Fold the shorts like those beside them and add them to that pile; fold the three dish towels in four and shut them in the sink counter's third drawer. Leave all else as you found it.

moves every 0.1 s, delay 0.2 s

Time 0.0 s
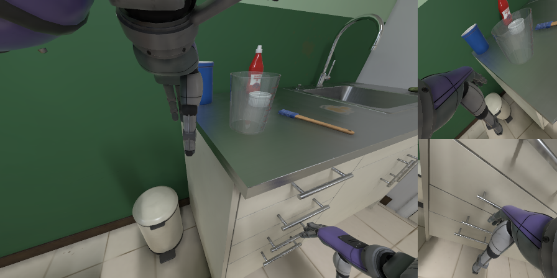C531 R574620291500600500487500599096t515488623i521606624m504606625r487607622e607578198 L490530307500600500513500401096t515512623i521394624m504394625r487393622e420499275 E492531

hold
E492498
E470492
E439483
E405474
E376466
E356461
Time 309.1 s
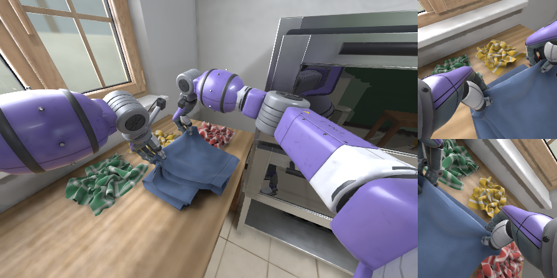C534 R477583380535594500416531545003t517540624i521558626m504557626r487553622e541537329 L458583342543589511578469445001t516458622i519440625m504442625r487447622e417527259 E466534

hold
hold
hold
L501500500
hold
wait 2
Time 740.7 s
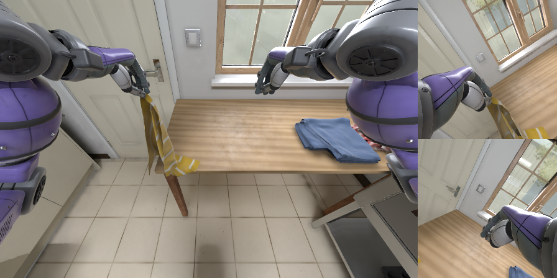C546 R533545332487593533491465593000t515553619i524552625m504550623r487551622e598557281 L457545331513594533489534407000t515456622i520442625m504445625r488449621e400565278 E500546

R501503483499499500500t500489503i499499500m500503502e510496492 L500503483499499499500e484488489
R500502489500499500500t499490503i500499500e509494493 L500501489e490491493
hold
R500501500
Rt499492502i500499500
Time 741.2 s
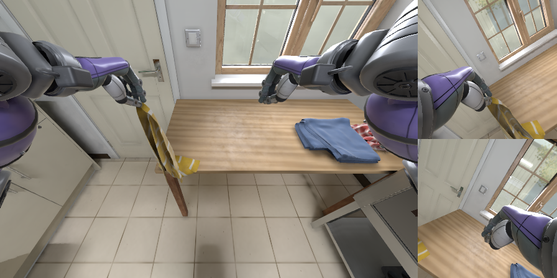C546 R533546325486593533490466593000t515549619i523555626m504550623r487551622e602556278 L457546324513594533491534406000t515456622i520442625m504445625r488449621e394561274 E500546

Rt498489503i500498500m499501502 L500500500
hold
Rt498492502i500498500m500500501
Rt500496501i499499500 L501499500
Rt501498501i499499500
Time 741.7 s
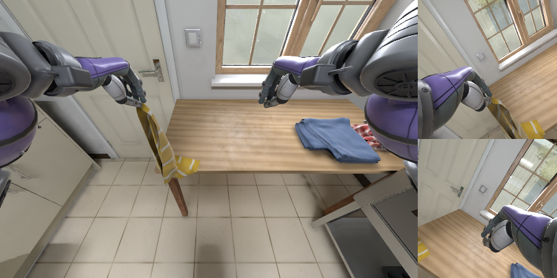C546 R533546325486593533490466593000t513538622i523553626m503551625r487551622e602556278 L457546324513594532491534406000t515456622i520442625m504445625r488449621e394561274 E500546

Rt501499501i499499500
Rt502505499i499493498m500497499
Rt503517494i498487495m501494497
Rt504525489i498483492m501491496
Rt503519491i498488494m501494497
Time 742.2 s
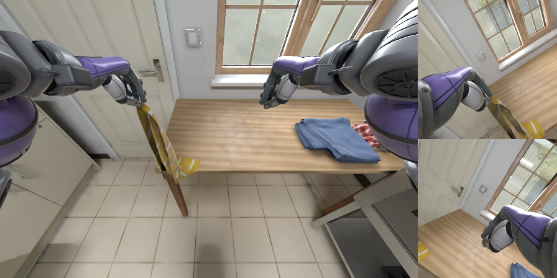C546 R533546325486593533490466593000t514540622i522549625m504549624r487551622e602556278 L457546324513594532491534406000t515456622i520442625m504445625r488449621e395560275 E500546

Rt502509496i500493497m500498499
Rt501499500i502498499m500501500
Rt500494501i501500500m499502500
Rt500495501i500501500
hold
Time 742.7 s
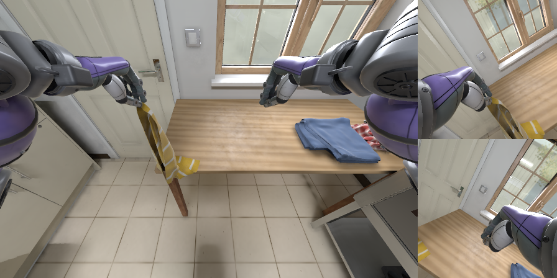C546 R533546325486593533490466593000t514539622i522550625m504549624r487551622e602556278 L457546324513594532491534406000t515456622i520442625m504445625r488449621e395560275 E500546

Rt501507498i499495498m501498499
Rt503518493i499489495m501494498
Rt504524489i498485493m501493496
Rt503516493i498490495m500495497
Rt502506498i498495498m500498499
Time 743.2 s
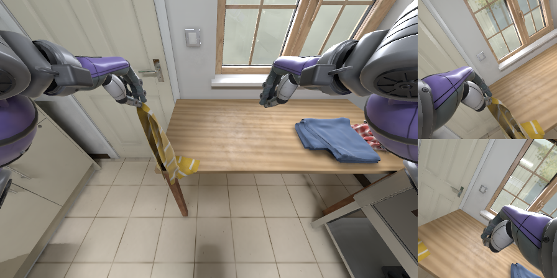C546 R533546325486593533490466593000t514543621i522548624m504548624r487551622e602556278 L457546324513594532491534406000t515456622i520442625m504445625r488449621e395560275 E500546

Rt501496501i501500500m500501501
Rt501494502i500502501
Rt500495501
hold
Rt501503499i499497499m500499500
Rt502515495i498490496m501496498
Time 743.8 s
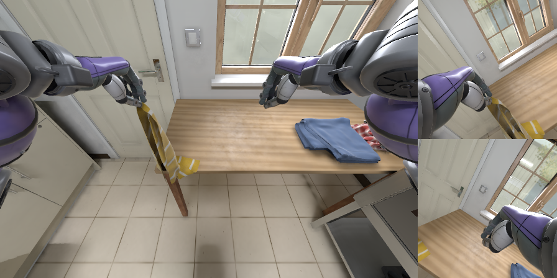C546 R533546325486593533490466593000t514538622i522550625m504549625r487551622e602556278 L457546324513594532491534406000t515456622i520442625m504445625r488449621e395560275 E500546

Rt504525489i498485493m501493496
Rt503519492i498488494m501495497
Rt502509497i501493497m500497499
R500501501t502503498i503496498m500499499 L500500501
R501509506499500502500t501500499i501499499m499501499r500502500 L503497505500498500500e501493505
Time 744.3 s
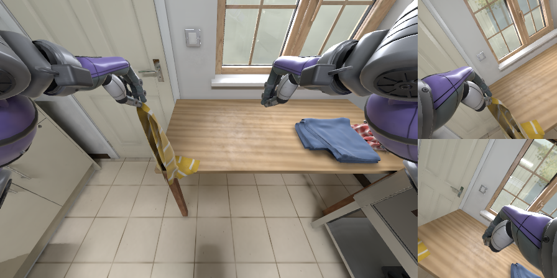C546 R533546325486593533490466593000t513543621i519549625m505548624r487551622e602556278 L457546324513594532491534406000t515456622i520442625m504445625r488449621e395560275 E500546

R502519513498501504500t500496501i500505501m500505500r500504500 L506494511501496501500e502485511
R504525517498501505500t500488502i501512502m500511501r500510500 L507492515501494501500e504480514
R504525518498501505500t500492503m500508502r500506500 L507492515500494500500e505481513
R503525517498501505500t500490502i500512501m500511501r500508500 L507491515500494500500e505480513
R503525517498502505500t500497501i499504500m500504500r500504500 L507492515501495501500e506481513
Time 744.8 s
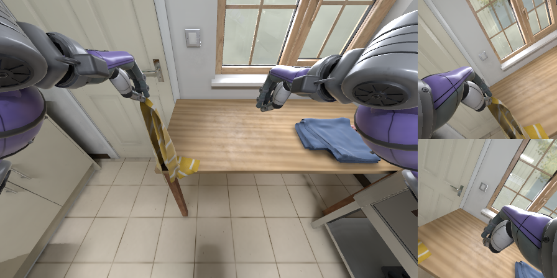C546 R534554330481593530493468594006t514535622i522557626m504556625r487557622e603562273 L459544329510594534497534406000t515456622i520442625m504445625r488449621e396553280 E500546

R503525517499502505500t501493500i499507499m500508499r500508500 L507493515501495501500e509486513
R503524517499502505500t501499500i499501499m500502500r500503500 L507492514501495501500e510487512
R500519510499505505500t501494500i500506499m500506500r500507500 L505493511501496500500e507487508
R497513502500509505500t500498501i500502500m500503500r500503500 L503496507500497500500e503490505
R495508498501511505500t500495501i500504500m500505500r500505500 L502497505500498500500e503493504
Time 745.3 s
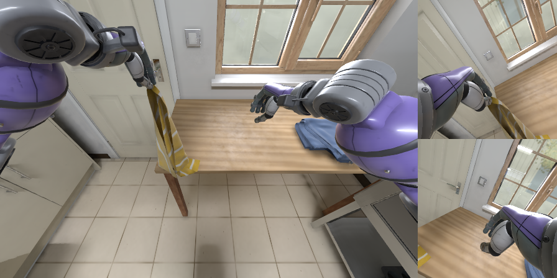C546 R535567339474592528499471596023t514528624i521566626m504565625r487566622e603569268 L463540337505593535505535406000t515456622i520442625m504445625r488449621e400545286 E500546

R495508497501512505500t500498501r500502500 L502497505501498500500
R495508498501512505500t501498500r500502500 L502498505501498500500
R495508498501511506500m500501500 L502498505
R495508498501511506500t500499500i499501500m500501500r500501500 L502497505500498501500
R495509497500512505500t500499500r500501500 L503497505e503492504
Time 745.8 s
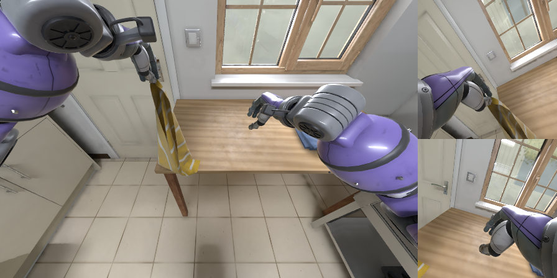C546 R533571339471589535521470593032t515523625i521570626m504571625r487571622e598576268 L464538340504593536509535407000t515456622i520442625m504445625r488449621e402543288 E500546

R495508498500512505500i500501500 L503497505500498500500e502492503
R495508498500512505500t500499500m500501500r500501500 L502497505500498500500
R495508498501511505500 L502497505501498500500
R495509497501511505500t500499500i500501500 L502498505
R495508497500512505500 L502498504500498500500
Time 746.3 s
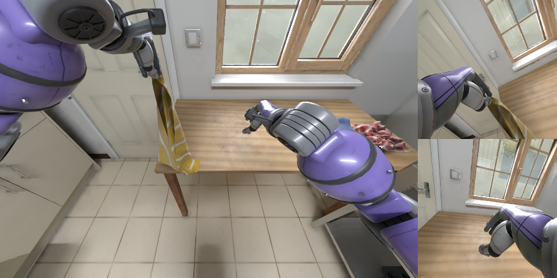C546 R530575338471586542543473586035t515522624i521571626m504572625r487572622e591583269 L465537343502593536512535407000t514456622i520442625m504445625r488449621e404540290 E500546

R495508498500512505500r500501500 L503497504500498500500e503492503
R495509498500512505500 L503497505500498500500e503491503
R495509498501512505500t500499500i500501500m500501500 L502497505500498500500
R495508498501511505500 L502498505500498500500
R495508498500511505500 L502497505
